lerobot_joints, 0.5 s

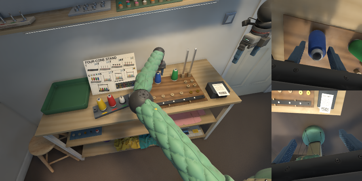R joints 148 49 -119 118 -51 90 -120, 580 -213 424, 0 0 -100, 0 -100 0, 110. L joints 98 15 -106 61 103 -82 28, 993 32 95, 0 1 -100, -28 -96 -1, 57. Torso joints 574. Base. Camera 271 464 855, 64 -19 -75, -39 -91 -11
{"right_j1.pos": 147.8, "right_j2.pos": 48.6, "right_j3.pos": -119.1, "right_j4.pos": 118.2, "right_j5.pos": -51.2, "right_j6.pos": 89.6, "right_j7.pos": -120.3, "right_grip.pos": 100, "left_j1.pos": 98.5, "left_j2.pos": 15.1, "left_j3.pos": -105.9, "left_j4.pos": 60.8, "left_j5.pos": 103.3, "left_j6.pos": -82.0, "left_j7.pos": 27.7, "left_grip.pos": 52, "t1.pos": 573.8, "forward.pos": 0.0, "left.pos": 0.0, "turn_left.pos": 0.0}

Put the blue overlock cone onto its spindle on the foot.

{"right_j1.pos": 147.8, "right_j2.pos": 48.6, "right_j3.pos": -119.1, "right_j4.pos": 118.2, "right_j5.pos": -51.1, "right_j6.pos": 89.6, "right_j7.pos": -120.3, "right_grip.pos": 100, "left_j1.pos": 98.0, "left_j2.pos": 15.3, "left_j3.pos": -106.0, "left_j4.pos": 61.0, "left_j5.pos": 103.3, "left_j6.pos": -81.1, "left_j7.pos": 27.7, "left_grip.pos": 16, "t1.pos": 573.5, "forward.pos": 0.0, "left.pos": 0.0, "turn_left.pos": 0.0}
